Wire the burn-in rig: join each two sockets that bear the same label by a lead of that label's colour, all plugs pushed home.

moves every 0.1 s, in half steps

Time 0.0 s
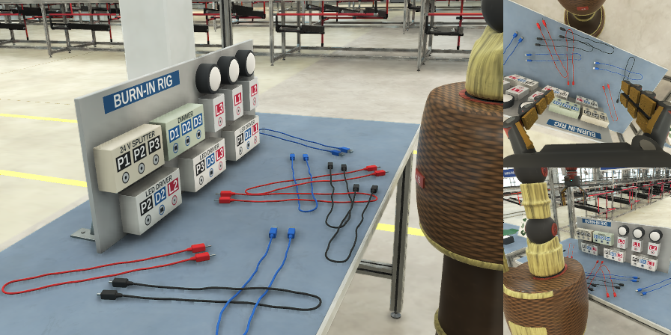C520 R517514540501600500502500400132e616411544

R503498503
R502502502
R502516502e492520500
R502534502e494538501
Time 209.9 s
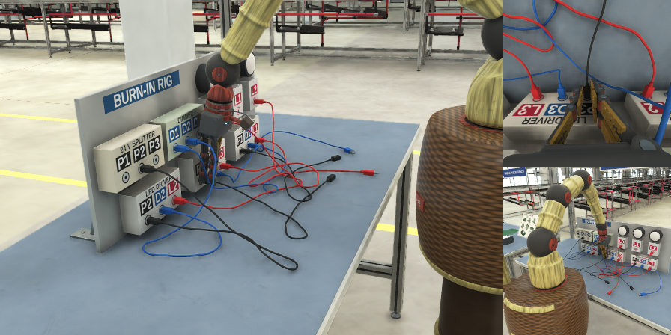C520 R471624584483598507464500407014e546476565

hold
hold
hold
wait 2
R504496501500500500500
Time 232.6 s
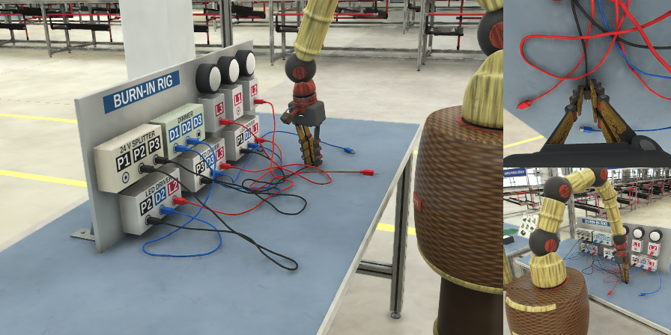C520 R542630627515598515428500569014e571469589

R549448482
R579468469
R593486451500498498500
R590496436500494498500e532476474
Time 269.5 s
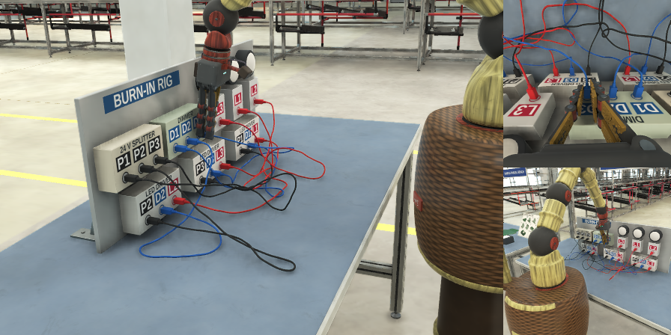C520 R471594585483598507464500407014e558454563

hold
hold
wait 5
R504496499500500500516
R502496500
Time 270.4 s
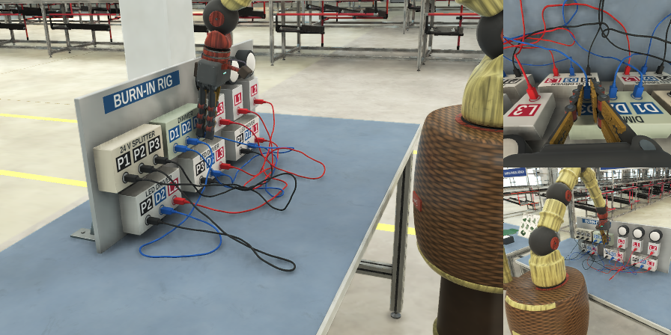C520 R471594585483598507464500407014e559453563

R502498500500500502500
hold
R502498502
hold
hold
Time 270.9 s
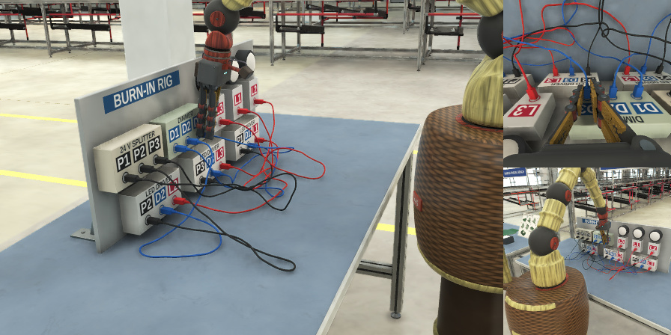C520 R471594585482598507464500407014e559453563

hold
hold
hold
hold
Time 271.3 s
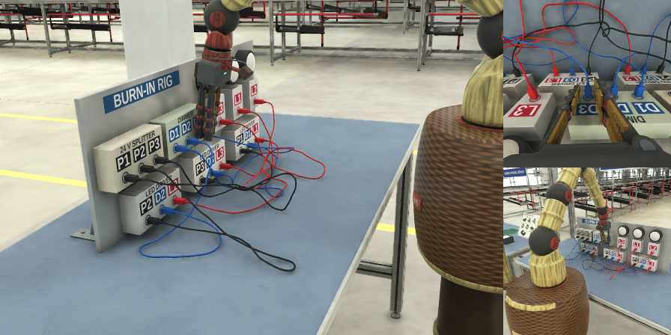C520 R471594585482598507464500407030e559453563

hold
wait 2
R504498499
hold
hold
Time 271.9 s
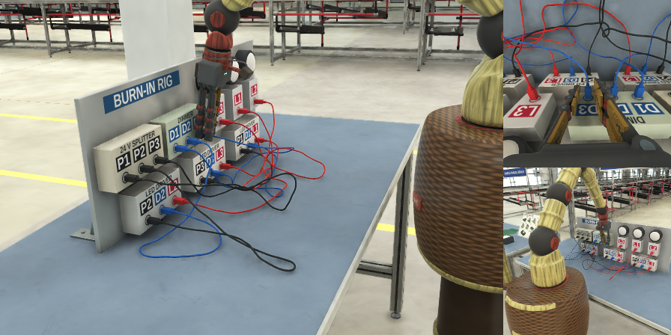C520 R471594585482598507464500407030e559453563

R502496498
R505494497
R509484496
R514468493502500502500
R525444491503500505500
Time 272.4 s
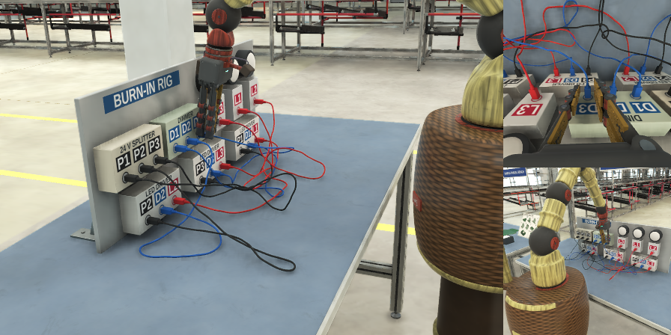C520 R472592584482598507464500407030e561451562

R534424487505500507500
R543406483505502513500
R548396480507502516500
R546396480506502518500
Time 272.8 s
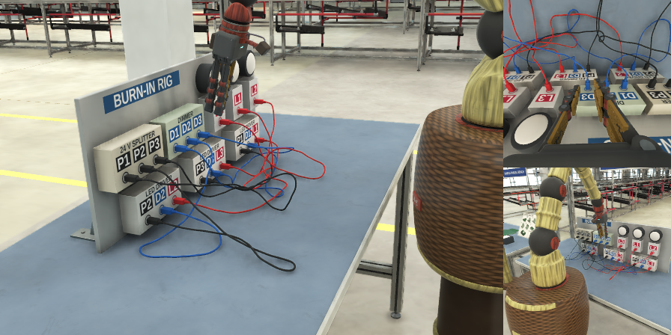C520 R480574581473596511463500407030e577438557

R541404483506502518500
R534420487505502515500
R527436490506502512500
R520454492505500507500
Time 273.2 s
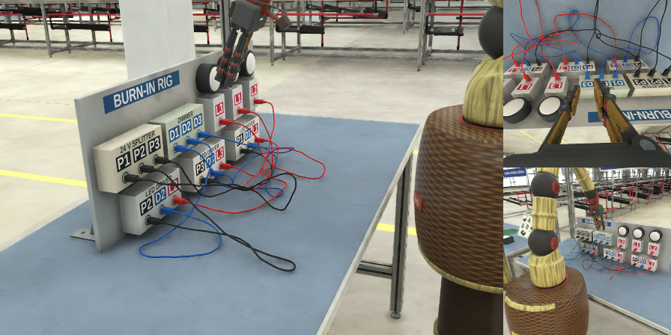C520 R487557578462591515462500408030e595429553

R513470495503500505500
R509482498
R506490499500500502500
hold
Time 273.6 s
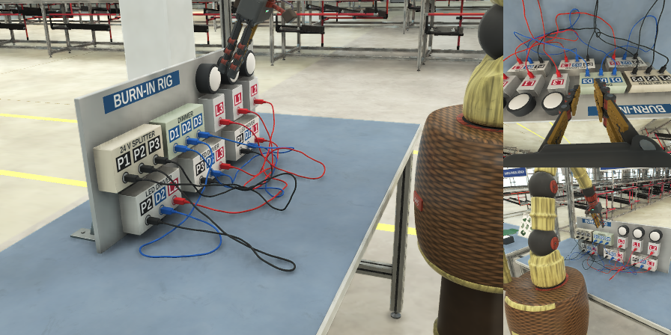C520 R489553577460590517462500408030e600428551

hold
hold
hold
hold
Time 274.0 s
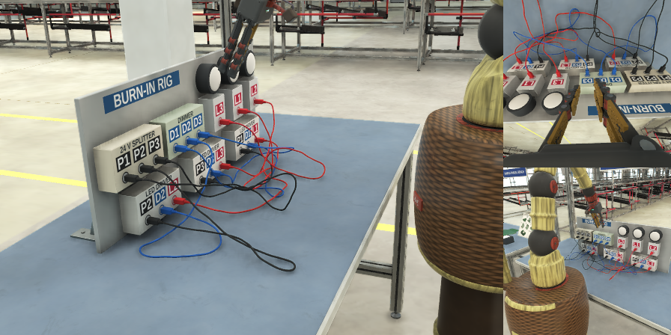C520 R489553577460590516462500408030e600428551

hold
hold
hold
hold
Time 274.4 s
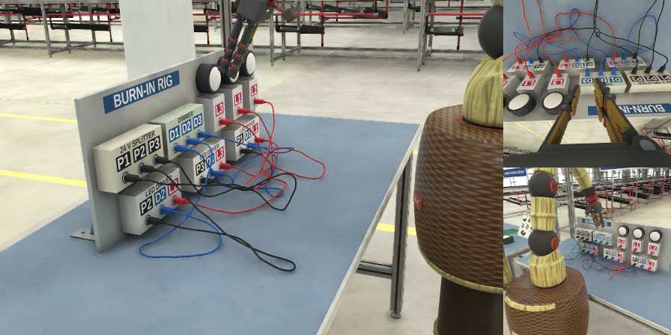C520 R489553577460590516462500408030e600428551

done
